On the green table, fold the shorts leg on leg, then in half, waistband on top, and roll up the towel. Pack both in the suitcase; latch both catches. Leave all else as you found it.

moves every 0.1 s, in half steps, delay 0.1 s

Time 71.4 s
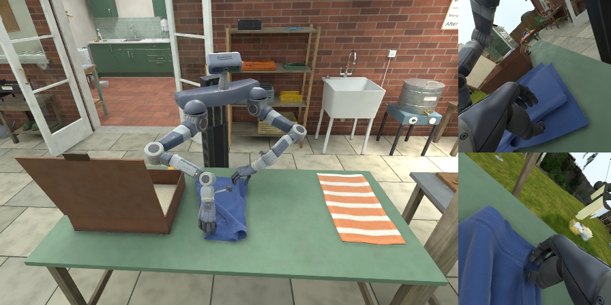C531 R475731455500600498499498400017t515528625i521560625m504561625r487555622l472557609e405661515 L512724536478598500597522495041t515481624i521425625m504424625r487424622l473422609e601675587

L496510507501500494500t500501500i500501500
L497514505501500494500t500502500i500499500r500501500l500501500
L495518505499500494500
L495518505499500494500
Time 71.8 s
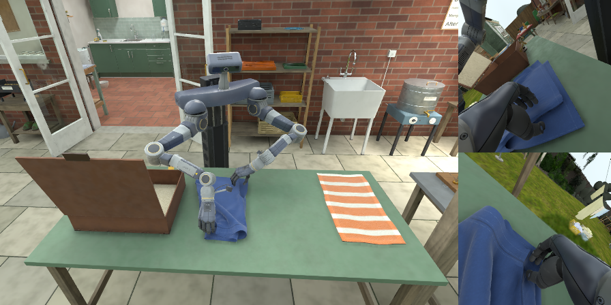C531 R475731455500600498499498400017t515528625i521560625m504561625r487555622l472557609e405661515 L512727538484599501599516496040t515481624i521426625m504425625r487424622l473423609e600673586

L497514505
L499510504500500498500i500501500
L500506502
hold
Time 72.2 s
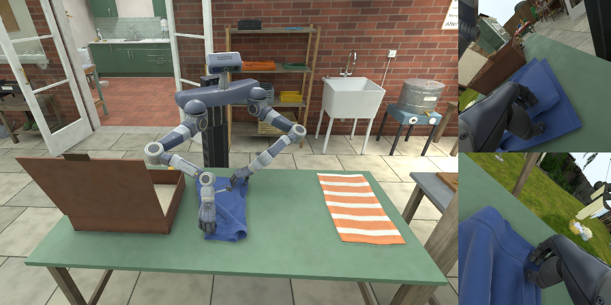C531 R475731455500600498499498400017t515528625i521560625m504561625r487555622l472557609e405661515 L511730538486599500599514496041t515481624i521425625m504425625r487425622l473423609e600674585

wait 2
Lt500497500i500501500m500501500r500506500l500506500
L498500500t501491498i500504499m500502499
Lt500497500i500502500m500501500
Lt500492498i500505499m500503499r500503500l500503500
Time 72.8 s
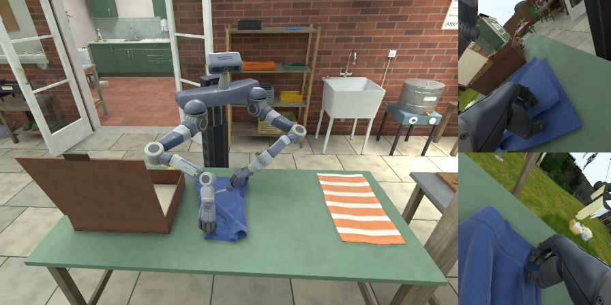C531 R475731455500600498499498400017t515528625i521560625m504561625r487555622l472557609e405661515 L511730538486599500599514496034t515476624i521428625m504426625r487430622l472428609e600674585

Lt500501500i500500501m500500501r500501500l500501500
Lt500493499i500504500m500502500r500501500l500501500
L499500502t500502501i500499500m500499500
Lt500494499i500504499m500503499r500502500l500502500
Lt500504501i500499500m500502500r500498500l500498500
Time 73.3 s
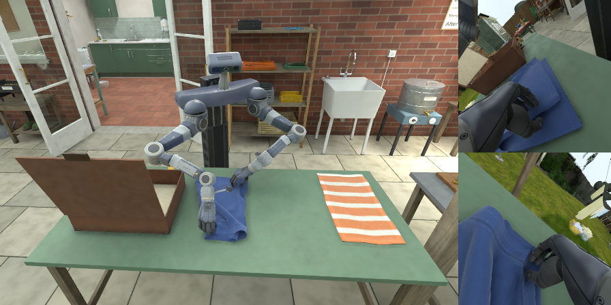C531 R475731455500600498499498400017t515528625i521560625m504561625r487555622l472557609e405661515 L511730538486599500599514496028t515473623i521431625m504428625r487432622l472430609e600674585

Lt500502501i500501501m500503501r501500500l500499500
Lt500502501i500499501m500499501r500502500l500502500
L498500500t500493499i500504500m500501500
Lt500498500i500502500r500504500l500504500
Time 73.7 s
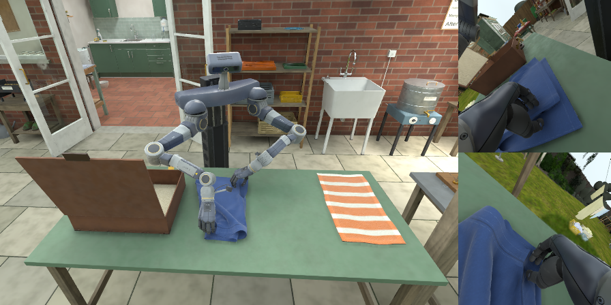C531 R475731455500600498499498400017t515528625i521560625m504561625r487555622l472557609e405661515 L511730538486599500599514496028t515474624i521431626m504429626r488433622l472431609e600674585

Lt500495499i500504499m500503499r500504500l500504500
Lt500504501i500499500m500502500r500497500l500498500
L500500502t500502501i500501500m500504500r500498500l500499500
Lt500499500i500501500m500499500r500502500l500502500
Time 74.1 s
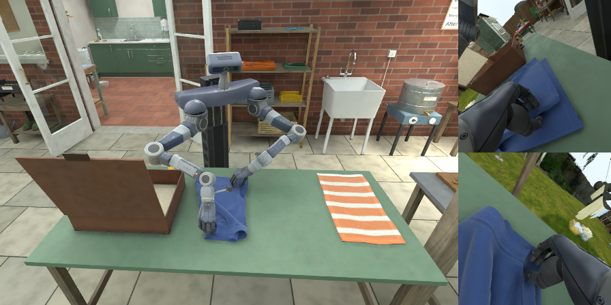C531 R475731455500600498499498400017t515528625i521560625m504561625r487555622l472557609e405661515 L510731538486599500599514496023t515471624i521434625m504432625r487434622l472433609e599674585

Lt500498500i500503500m500503500r500503500l500502500
L498500500t500493498i500504499r500505500l500504500
Lt501484496i500508498m500505499
L498500500t502477492i500511496m500506498r500503500l501503500
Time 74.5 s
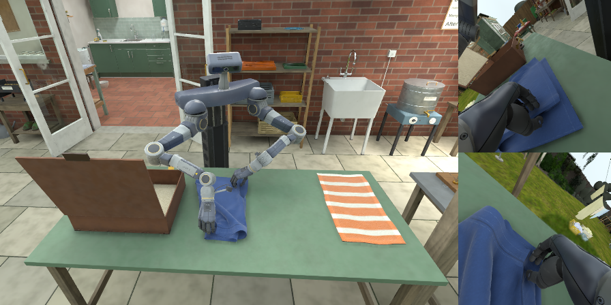C531 R475731455500600498499498400017t515528625i521560625m504561625r487555622l472557609e405661515 L510731538486599500599514496016t515468623i521438625m504435625r487438622l472435609e599674585

Lt501486496i500507498r500502500l501502500
L499502502t499510504i500497502m500501501r500499500l501500500
Lt499507503i500498501m500498501r500502500l500502500
Lt500498499i500503499m500501500r500503500l500503500
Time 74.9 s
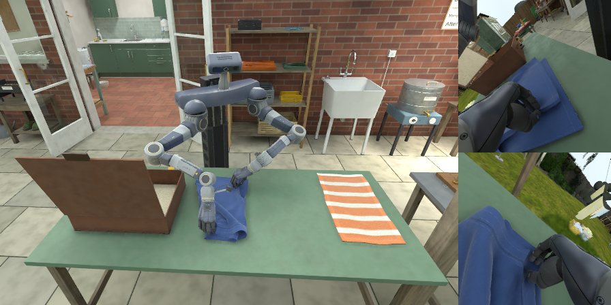C531 R475731455500600498499498400017t515528625i521560625m504561625r487555622l472557609e405661515 L510731538486599500599514496004t516459622i521441624m504439624r487439622l473437609e599674585

Lt501487495i500507498m500504499r500504500l500504500
Lt502486495
L498500500t502486495i499508498m500504499
Lt503481491i499511495m500505498r500501500
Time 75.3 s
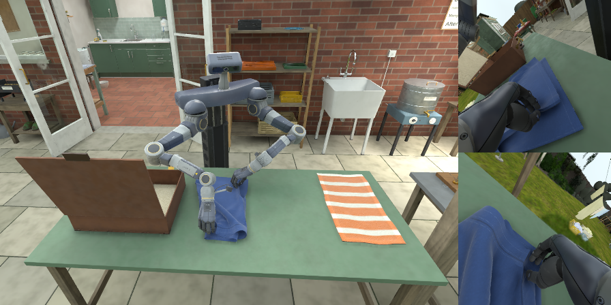C531 R475731455500600498499498400017t515528625i521560625m504561625r487555622l472557609e405661515 L510731538486599500599514496000t516456621i521443624m504441624r487443622l473441609e599674585

L498500500i499512495m500505498r500502500l500501500
Lt503481490i499513495m500505498l500502500
L499500502t503481491
L499502502i499514495
Li499515495m501504499r500501500
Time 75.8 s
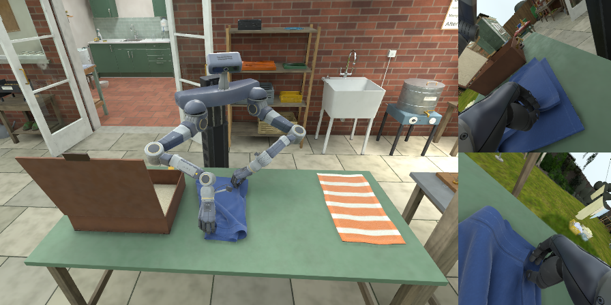C531 R475731455500600498499498400017t515528625i521560625m504561625r487555622l472557609e405661515 L510731538486599500599514496000t515454621i521442624m504444623r487445622l473443609e599674585

Lt503480490m501505499l500501500
Li499516494r500501500
Lm500505498r500502500l500502500
Lt504479489i500516494m500506498
L500498502
L502498501500502500500
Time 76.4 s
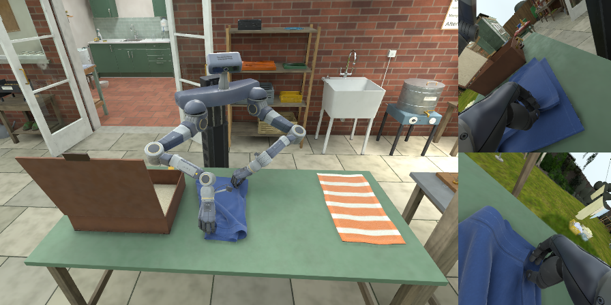C531 R475731455500600498499498400017t515528625i521560625m504561625r487555622l472557609e405661515 L509731538486599500599514496000t515454621i521443625m504444624r487447622l473445609e599674585

L506496501t503478489i498516493e503490495
L507496503r500501500l500501500e503490497
L509496502500502500500e503498503
L509498504i498517493m500506497
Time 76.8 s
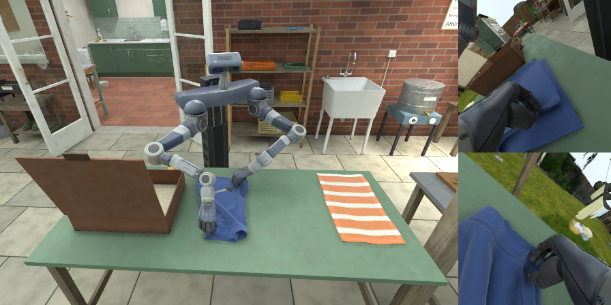C531 R475731455500600498499498400017t515528625i521560625m504561625r487555622l472557609e405661515 L510731538486599500599514495000t516454622i522443625m504445624r487448622l473446609e600673584

L511498504500502500500
L513498503
L515500501500504500500
L515500503
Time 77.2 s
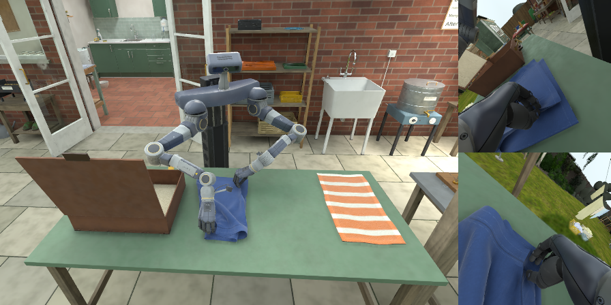C531 R475731455500600498499498400017t515528625i521560625m504561625r487555622l472557609e405661515 L513730539486599501599514493000t516453622i523443625m504445624r487448622l473446609e600673586

L517500504500504500500
L520498506500506500500
L519498504500506500500
L517500504
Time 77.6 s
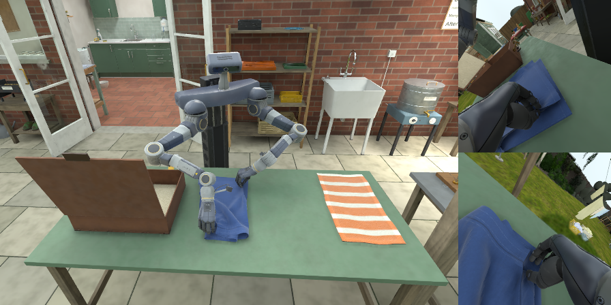C531 R475731455500600498499498400017t515528625i521560625m504561625r487555622l472557609e405661515 L517730539486599501598514489000t516453622i523443625m504445624r487448622l473446609e601674588

L517500504500504498500
L517500504
L515500503500504500500
L511500504
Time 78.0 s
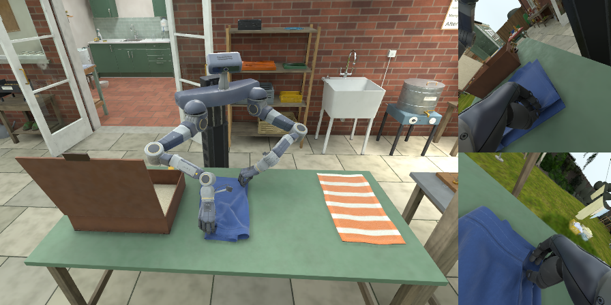C531 R475731455500600498499498400017t515528625i521560625m504561625r487555622l472557609e405661515 L520730540486599501598514486000t516453622i523443625m504445624r487448622l473446609e602673589

L509500502502502500500
hold
L502498501500502500500
hold
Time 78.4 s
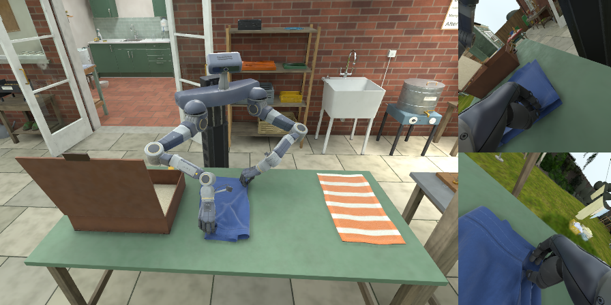C531 R475731455500600498499498400017t515528625i521560625m504561625r487555622l472557609e405661515 L522730540486599502598514485000t516453622i523443625m504445624r487448622l473446609e603673590

hold
hold
L502500501e501494498
L505500503
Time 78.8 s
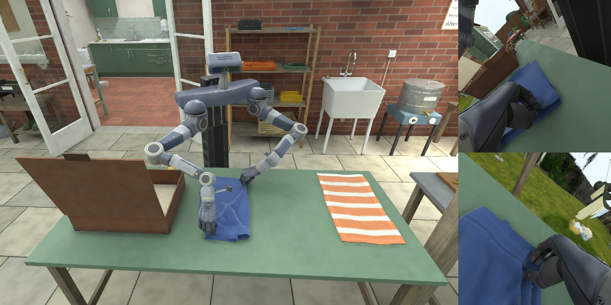C531 R475731455500600498499498400017t515528625i521560625m504561625r487555622l472557609e405661515 L522730540486599502598514484000t516453622i523443625m504445624r487448622l473446609e603673590

L505502503
L507502503
L507500503
L507500503
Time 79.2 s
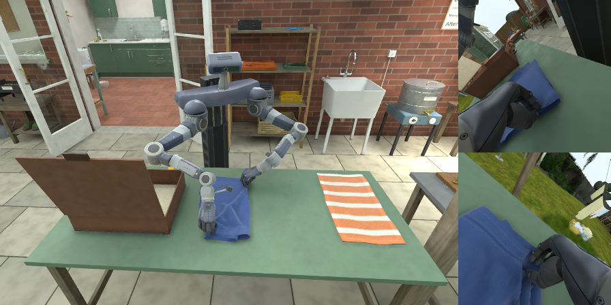C531 R475731455500600498499498400017t515528625i521560625m504561625r487555622l472557609e405661515 L524730540486599502598514484000t516453622i523443625m504445624r487448622l473446609e603673590

R498502500t500503499i500502500r500503500l500502500 Lt502485493i497513495m501504498r500499500l500499500
R498498500t500501500i500504501m500503501r500508500l500507500 Lt500500499i498505498m501500500r500496500l500495500
R498490500t500499500i500506501m500505501r500508500l499510500 Lt499510503i498499500m500497501r500494499l500494500
R498482500t500498500i500506500r500509500l500510500 Lt500514503i499497500m500495501r500493500l500493500
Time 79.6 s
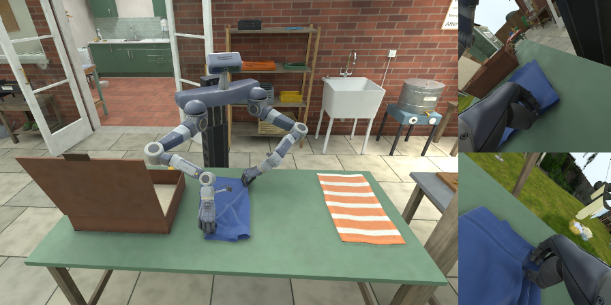C531 R475730455500600498498498400018t515529625i521562625m504562625r487560621l472561609e405661515 L524730540486599502598514484000t515455622i522443625m504444624r487446622l473444609e603673590

R500474502t500497500m500504500r500506500 Lt501514503i499496500m500495501l500494500
R501470504e497480497 L500498502i500496500m500496500r500496500
R500470502t500498500i500502500m500502500r500503500l500502500e497480497 Lt500504500i500497500m500497500r500496500l500496500
R500472502t500498500i500503500m500502500r500503500l500503500e501484496 Lt500502500i500497500m500497500r500496500l500496500
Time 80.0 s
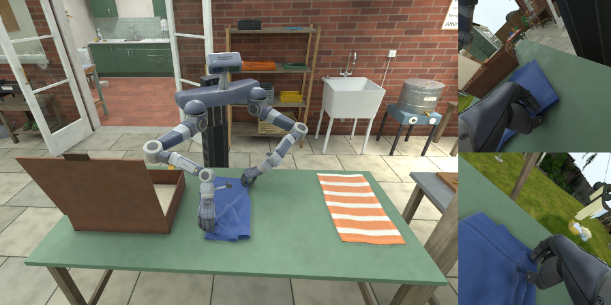C531 R475725455500600498499498400026t515526625i521567625m504567625r487567621l472569609e404658515 L524730540486599502598514484015t515469625i521439625m504439625r487439622l472437609e603673590

R500476502i500502500m500502500 Lt500502499i500497500m500497500r500496500l500496500
R500480502t500498500i500502500m500502500r500502500l500502500 Lt500503500i500496500m500497500r500497500l500497500
R501484504500498500500 Lt500503500i500496500m500496500r500497500l500497500
R503486503t500498500i500502500m500502500r500502500l500502500 Lt500504500i500496500m500496500r500496500l500496500
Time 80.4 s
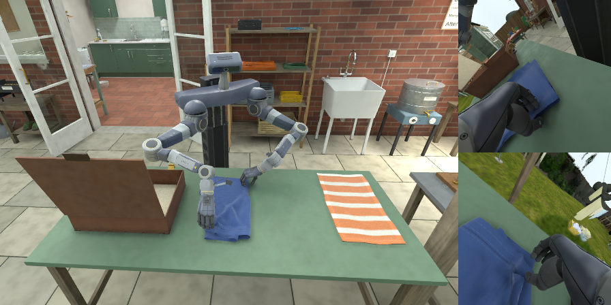C531 R475720455500600498499498400030t515524625i521569625m504569625r487570622l472572609e404655515 L524730540486599502598514484021t515471624i521435625m504435625r487435622l472433609e603673590

R505488505498496500500 Lt500504500i500496500m500496500r500496500l500496500
R510488506498492500500t500498500i500502500m500502500r500502500 L502498501m500497500r500496500l500497500
R512488506498490500500 Lt500503500i500497500m500497500r500497500l500497500
R514490507498488500500t500498500m500502500r500501500l500502500 L502496501t500504500i500497500m500496500r500497500l500496500
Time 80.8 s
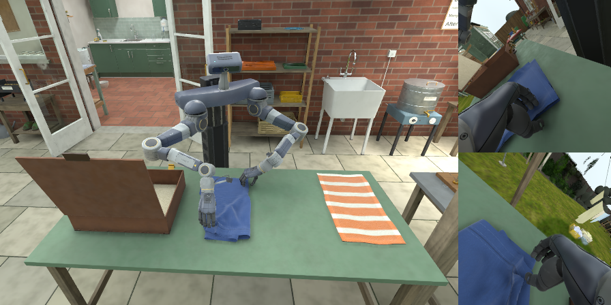C531 R476718456500600497503497400034t515523625i521572625m504571625r487572622l472574609e403654515 L525730540486599502598514484030t515475624i521431625m504431625r487430622l472428609e603673590

R516490509499486502500i500501500r500501500 L500490502t500504500i500496500r500497500
R518488508499484502500t500498500i500501500r500502500 L500482502t500504500m500497500r500497500l500497500
R520488508498480500500i500501500m500501500r500501500e505486495 L502476501t500503500i500497500m500497500r500496500l500497500
R521490510498480500500t500498500i500502500m500501500r500502500l500502500 L504472501t500504500i500497500m500496500r500496500l500496500
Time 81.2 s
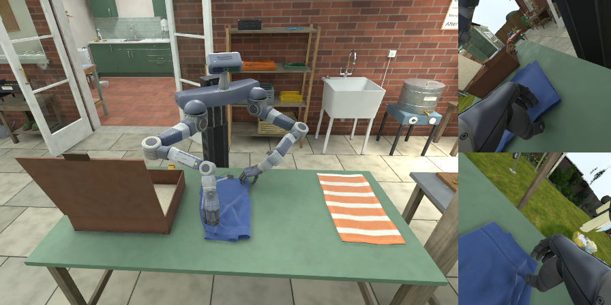C531 R480716457499600496515496401037t514521624i521573625m504573626r487574622l472575609e403652515 L525727540486599502598514484038t515480624i521427625m504427625r487426622l472424609e604672590

R523490511498478500500m500501500 L504470499i500496500
R525490511499476502500t501498500i500502500m500502500r500502500 L504470499t500504500m500497500r500497500l500497500e505480495
R527490512497476503500 L504474499t500503500i500497500m500497500r500497500l500497500
R530490514496474501500t500498500i500501500m500502500r500501500l500501500 L504478499t500503500i500497500m500497500r500497500l500497500
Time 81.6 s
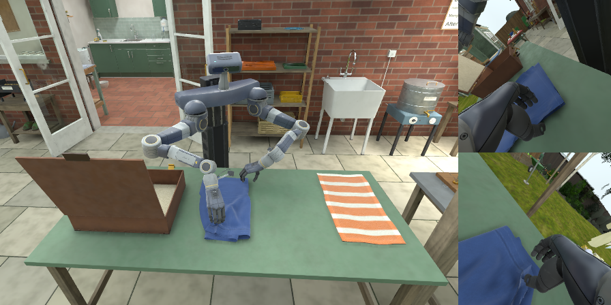C531 R485714459499600494532495405041t515519624i521575625m504575626r487575622l472577609e404650514 L526721539486599502598514484046t515484624i521423625m504423625r487422622l472420609e605668590

R530490514498472500500t500499500i500501500 L505482497
R532490513499472502500t500498500i500502500m500501500r500502500l500502500e512482489 L509486496500498498500t500502500i500498500m500498500r500498500l500498500
R532490513497470503500m500501500e514480489 L513486493498496499500
R532492513496468501500t500498500i500502500m500502500l500502500e512484491 L516486490498494500500t500502500i500499500
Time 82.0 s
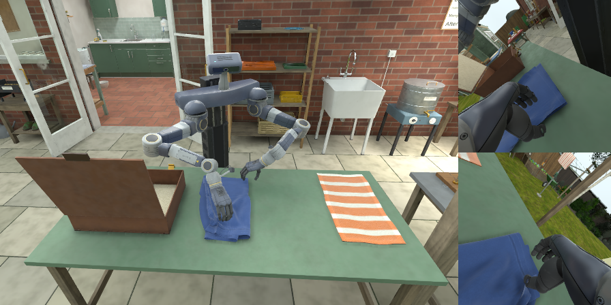C531 R492712461499600492552494415044t515517624i521576625m504576626r487577622l472579609e405647513 L527718538487599502598513485051t515486624i521420625m504420625r487420622l472417609e606666590

R534492513496468501500 L520488489498494499500
R534492515497470503500t500498500r500501500l501502500 L524488486498492499500i500499500m500499500r500499500l500499500
R534490515497468503500t500499500i500501500 L527486483498490499500i500499500
R536492514497466503500t500498500i500502500m500501500r500502500l500502500 L529488483497490497500t500501500i500498500m500499500r500498500l500499500e508484506
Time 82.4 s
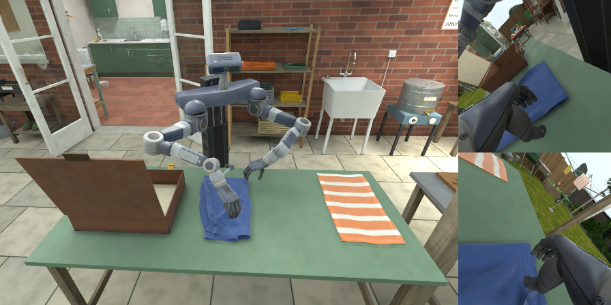C531 R500710464499599489571493430047t515516624i521578625m504578626r487578622l472581609e407643511 L532715534488599499599512490053t515487624i521419625m504419625r487419622l472416609e607665591

R536492514496468501500l500501500 L533488482497490497500i500499500m500499500
R536492514496468501500t500498500i500502500m500502500r500502500l500501500 L534488480497488497500t500502500i500499500m500499500l501499500
R536492514497466503500l500501500 L536488477497486497500
R536492514497466503500t500498500i500501500m500502500r500502500l500502500e522490487 L538488477497486497500i500499500m500499500r500499500l500499500
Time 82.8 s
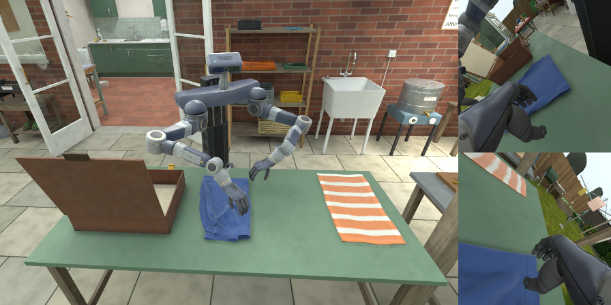C531 R508709466501599486587493451051t515514624i521580625m504579626r487580622l473582609e411641508 L539712529490599496600510499056t515489624i521418625m504418625r487417622l472415609e609662593

R534494515497466503500t500499500i500501500l500501500e524500486 L540488476495486497500m500499500l500499500e505488505
R534494515497466503500t500498500i500502500m500502500r500502500l500502500e524512486 L542488476495486495500t501501500i500498500m500498500r500499500l500499500e506484507
R534494515497468503500l500501500e524518486 L541490474495484495500l500499500e506486507
R534496515497468503500t500498500i500502500m500502500r500502500l500501500e524522486 L541492474495484497500t500502500r500498500l500499500e506488507
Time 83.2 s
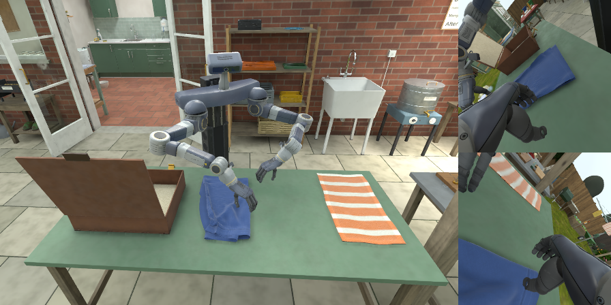C531 R516708469502599484597494475054t515512624i521581625m504581626r487582622l472584609e416640505 L549710523494600493599507510058t515490624i521417625m504416625r487416622l472414609e610659595

R534494513496468501500l500501500e526522488 L541490474495484497500t500501500i500499500e502492501
R532494513496468501500t500498500i500502500 L543490474495484495500t500501500i500499500m500499500l500499500e503492503
R530494514497470503500i500501500m500501500l500501500 L541490474497484495500t500501500
R530494514497472503500i500502500m500502500r500502500l500501500 L541490474497484495500i500499500m500498500r500499500l500499500
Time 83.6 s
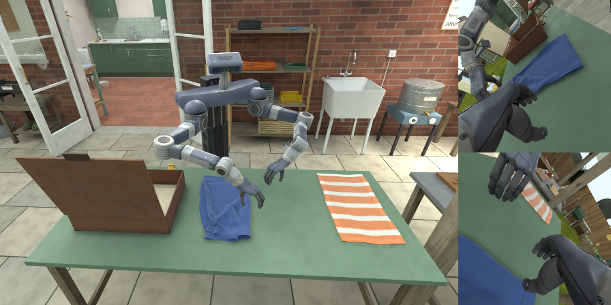C531 R523707471505598482600495500057t515511625i521583625m504583626r487583622l472585609e421645503 L559708517498599489597504522060t515491624i521415625m504415625r487415622l472413609e612657597

R529494512499472502500i500501500l500501500 L540492476495486495500t500501500
R527496512499472502500t500498500i500502500m500502500l500502500 L540492476495486497500t500502500i500499500l500499500
R526496513496474501500 L538492477495486497500i500499500
R525496511496476501500m500501500r500502500 L536492477495486495500i500498500m500499500r500499500l500499500e501486496
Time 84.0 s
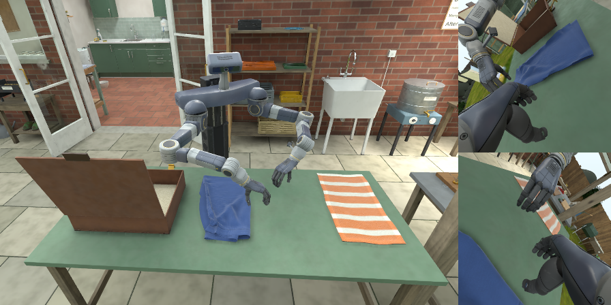C531 R530706474507598482598497521061t515509625i521585625m504585626r487585622l472588609e428649500 L568706510502599486594503533063t515492624i521415625m504414625r487414622l472411609e612656597

R523496509499478502500i500501500m500501500 L534492478497486495500
R521496510499480502500t500498500i500502500m500502500l500501500 L530494481497488497500t500501500m500499500r500498500l500499500
R518496508498482500500e527500494 L528494481495488497500
R518496508498484500500m500502500r500502500l501502500 L527494483497488497500t500502500i500499500m500499500
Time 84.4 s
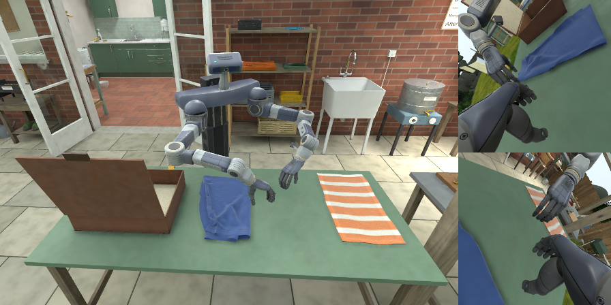C531 R535705475509598482593499537064t515508625i521586625m504586626r487587622l472589609e435651498 L575705505507598484591501542065t515493624i521413625m504413625r487413622l472410609e612654597

R514498507498486500500 L524496486497490497500t500501500
R512498506498488500500t500498500i500501500m500502500l500501500 L520496487498492499500t500502500i500499500m500498500r501499500l501499500
R510498506499490502500 L516496490498494499500t500501500i500499500
R509498504498492500500t500498500i500502500r501502500l499503499 L513496493498496499500i500499500r500498500l500498499
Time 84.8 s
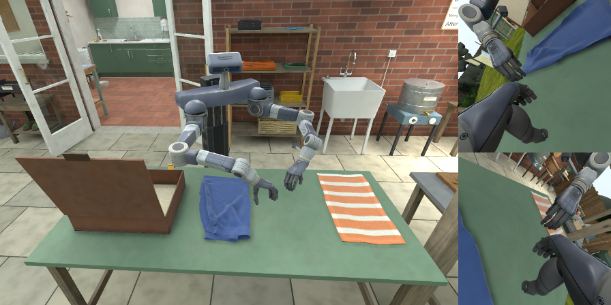C531 R539705476510598481588500547067t515506625i521587625m504588626r487588622l473589609e439651497 L581704502510598483587500549068t515495624i521412625m504412625r487412622l473410609e612653596

R505498505500494500500 L509498496498496499500t500501500i500499500r500499500
R501498504500496500500r500501500 L504498499
hold
hold
